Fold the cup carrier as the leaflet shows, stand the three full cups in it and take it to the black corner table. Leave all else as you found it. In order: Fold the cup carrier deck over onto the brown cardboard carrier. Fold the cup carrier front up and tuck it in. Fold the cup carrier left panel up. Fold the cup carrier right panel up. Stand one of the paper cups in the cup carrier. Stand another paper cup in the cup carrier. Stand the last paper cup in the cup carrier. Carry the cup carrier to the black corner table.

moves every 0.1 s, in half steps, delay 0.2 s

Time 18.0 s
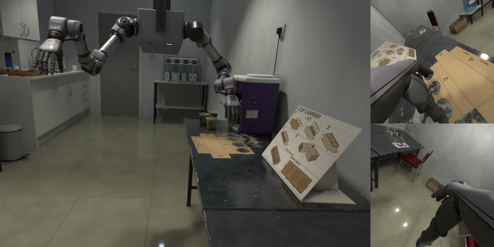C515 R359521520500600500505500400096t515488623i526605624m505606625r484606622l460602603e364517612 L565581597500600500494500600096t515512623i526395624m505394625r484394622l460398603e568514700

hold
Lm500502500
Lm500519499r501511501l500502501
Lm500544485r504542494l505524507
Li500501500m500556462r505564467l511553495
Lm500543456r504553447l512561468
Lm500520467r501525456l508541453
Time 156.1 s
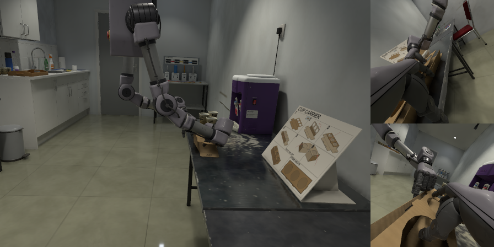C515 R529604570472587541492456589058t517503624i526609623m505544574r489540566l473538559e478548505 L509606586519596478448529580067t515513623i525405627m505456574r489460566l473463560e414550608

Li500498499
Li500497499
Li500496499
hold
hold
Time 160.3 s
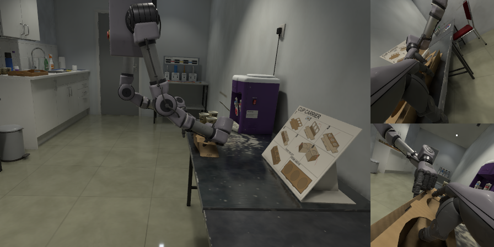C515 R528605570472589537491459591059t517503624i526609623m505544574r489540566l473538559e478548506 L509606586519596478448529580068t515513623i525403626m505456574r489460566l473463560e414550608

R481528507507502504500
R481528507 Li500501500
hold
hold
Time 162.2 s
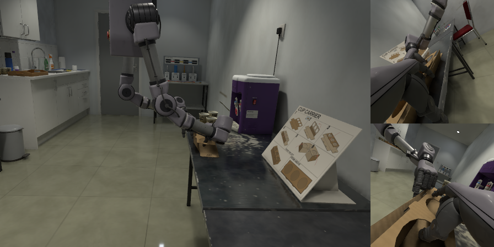C515 R528605571473589535491461592059t517502624i526609623m505544574r489540566l473538559e477548506 L509606586519596478448529580066t515513623i525407627m505456574r489460566l473463560e414550608

hold
Li500498500
Li500499500
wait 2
Li500500501
hold
Li500501500
Li500501500
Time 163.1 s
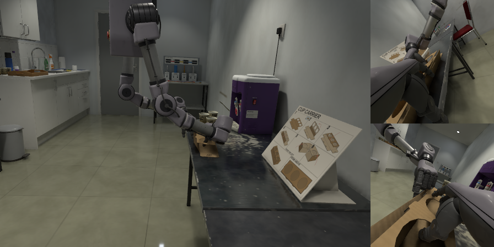C515 R528605571473589535491461592059t517503624i526609623m505544574r489540566l473538559e477548506 L509606586519596478448529580068t515513623i525403627m505456574r489460566l473463560e414550608

Li500498499
Li501493498
Li501490497
Li501488496
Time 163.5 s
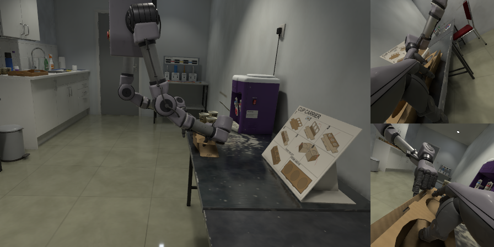C515 R528605571473589535491461592059t517503624i526609623m505544574r489540566l473538559e477548506 L509606586519596478448529580065t515513623i525408628m505456574r489460566l473463560e414550608

Li501487496
Li501487496
Li501488496
Li501491496
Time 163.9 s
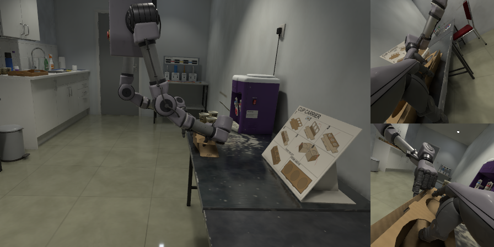C515 R528605571473589535491461592059t517503624i526609623m505544574r489540566l473538559e477548506 L509606586519596478448529580069t515513623i525400626m505456574r489460566l473463560e414550608

hold
hold
hold
L495502504500500500500i500496498
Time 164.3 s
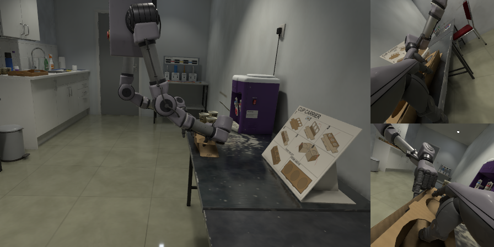C515 R528605571473589535491461592059t517503624i526609623m505544574r489540566l473538559e477548506 L509606586519596478448529580072t515512623i526394624m505456574r489460566l473463560e414550608

Li500497498
hold
L493500503
hold
hold
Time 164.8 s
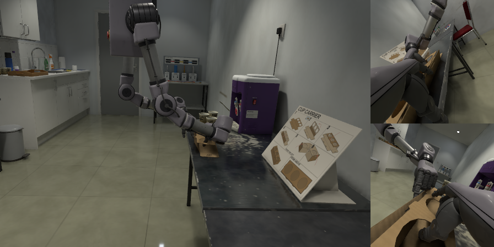C515 R528605571473589535491461592059t517503624i526609623m505544574r489540566l473538559e477548506 L509606586519596478448529581072t515512623i526395625m505456574r489460566l473463560e414550608

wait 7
R480528508507500504500
R480530508505500503500
R480530508505500503500 L498498503
R480530508505500503500 L499496504501500503500
L502494504502500504500
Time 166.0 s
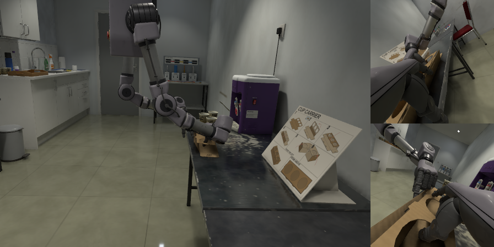C515 R529605571473590534491462592059t518503624i526609623m505544574r489540566l473538559e477548506 L509606586519596478448529580071t515512623i526395625m505456574r489460566l473463560e414550608

L503492502504500505500
L503492502503498507500
R481528507509502504500i499493502 L503494502
Ri499489504 L503494502501498503500
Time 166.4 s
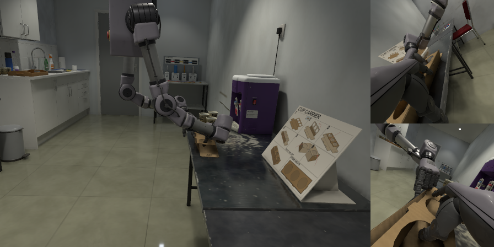C515 R528605571473590533491463593059t518502624i526609623m505544574r489540566l473538559e477548507 L510605586517596480448526581071t515512623i526397625m505456574r489460566l473463560e416551607

R482528505509504504500i499487504 L503494502501498503500
Ri499487504 L504494501501498503500i501493497
R482530502508502503500i499486504
R482530502i499488503 L502496501i501492497
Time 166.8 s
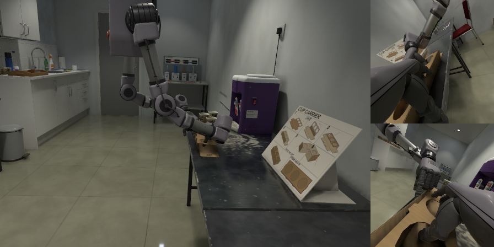C515 R528605571473590535492462592060t517500624i526606624m505544574r489540566l473538559e477548506 L511604586514597480447524581071t515512623i526397625m505456574r489460566l473463560e417551607

L501498503500498500500i501491496
Li501490496
L502498501i501490496
Ri501506498 Li501490496
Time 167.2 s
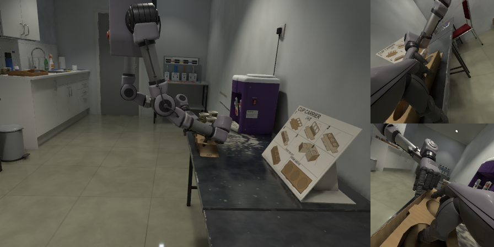C515 R529605572474589536493461592059t517499624i526603625m505544574r489540566l473538559e477548506 L511604586513597481447523582070t515512623i526398626m505456574r489460566l473463560e417551607

hold
hold
Ri501506498
Ri501506498
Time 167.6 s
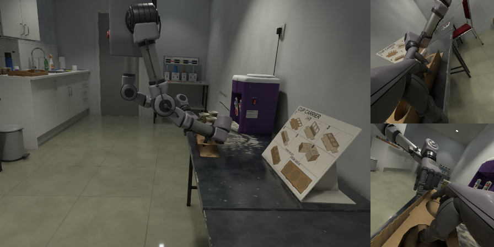C515 R529605571474590536493461592057t517501624i525601626m505544574r489540566l473538559e477548506 L512604586513597481447523581072t515512623i526394624m505456574r489460566l473463560e418551607

hold
Ri500501500 Li501494497
hold
Ri500498501
